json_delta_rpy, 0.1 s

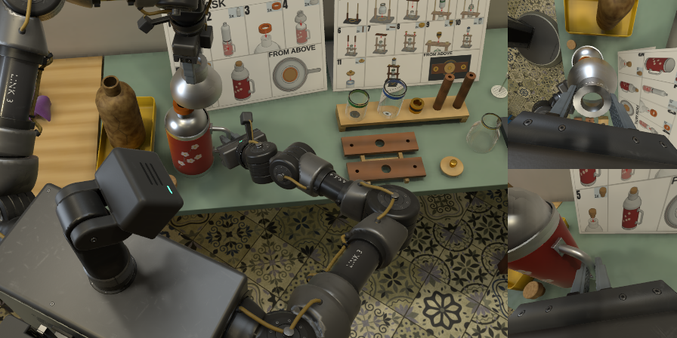R 573 106 105, 45 69 -57, 84 -55 0, 12. L 561 171 350, 0 1 -100, 95 31 0, 58. Base. Camera -149 -326 1320, 47 23 -85, 44 -90 0

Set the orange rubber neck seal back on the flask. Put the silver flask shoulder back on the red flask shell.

{"right": {"grip": 0.00}, "left": {"position": {"x": -6.6, "y": 5.4, "z": -1.3}, "rotation": {"roll": -0.4, "pitch": -0.1, "yaw": 3.2}, "grip": 0.44}}
